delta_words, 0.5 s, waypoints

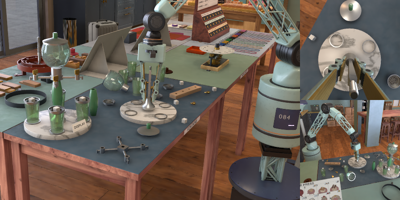R 28 653 1756, -2 99 -14, -99 0 11, 28. Camera 738, 2 36 93, 100 -5 0

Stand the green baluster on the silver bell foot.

R right 0 tipaway 0 open 30
